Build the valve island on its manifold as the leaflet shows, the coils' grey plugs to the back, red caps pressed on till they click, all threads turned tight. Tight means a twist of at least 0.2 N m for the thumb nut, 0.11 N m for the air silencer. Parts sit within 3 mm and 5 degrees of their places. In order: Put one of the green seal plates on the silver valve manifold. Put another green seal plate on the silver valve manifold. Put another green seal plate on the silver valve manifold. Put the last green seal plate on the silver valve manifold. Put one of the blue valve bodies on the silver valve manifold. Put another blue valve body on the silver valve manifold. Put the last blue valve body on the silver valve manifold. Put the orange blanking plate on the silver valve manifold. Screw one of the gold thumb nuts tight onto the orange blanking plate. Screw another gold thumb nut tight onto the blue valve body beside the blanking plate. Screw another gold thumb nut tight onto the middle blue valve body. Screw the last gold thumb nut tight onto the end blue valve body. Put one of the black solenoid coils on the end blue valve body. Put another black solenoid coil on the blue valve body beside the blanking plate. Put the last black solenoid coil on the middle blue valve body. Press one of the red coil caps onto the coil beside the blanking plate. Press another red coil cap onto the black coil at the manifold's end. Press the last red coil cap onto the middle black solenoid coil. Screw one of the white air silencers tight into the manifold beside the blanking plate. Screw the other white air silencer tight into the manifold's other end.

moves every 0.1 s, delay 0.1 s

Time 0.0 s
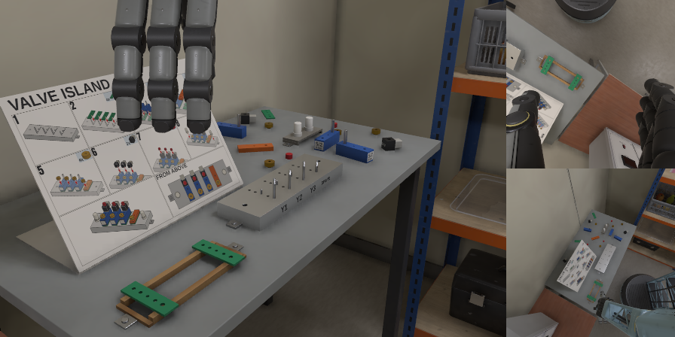C523 R487529369501600500489500401152t500408676i530590678m500590678r470590678e527352353

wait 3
R500499500e502500499
Re504501499
hold
Re505502498
Re506503497
Re508504496
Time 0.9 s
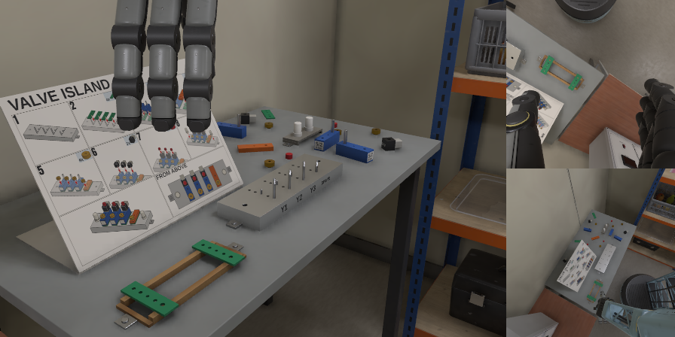C523 R487529369501600500489500401152t500408676i530590678m500590678r470590678e529352352

Re508503496
Re509504496
Re510504497
Re511505496
R500499500e511505496
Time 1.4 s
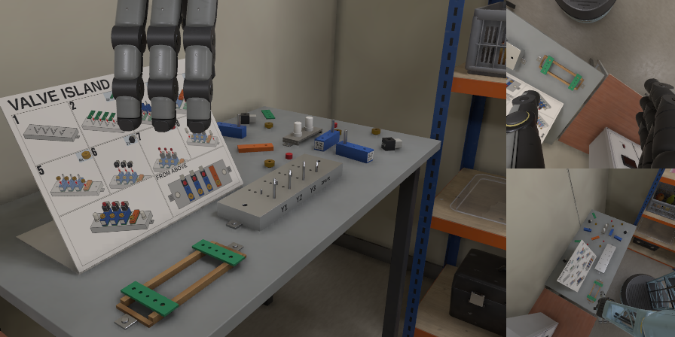C523 R487529369501600500489500401152t500408676i530590678m500590678r470590678e533354351

Re512506495
Re513507496
Re514508496
Re515508496
Re515509495
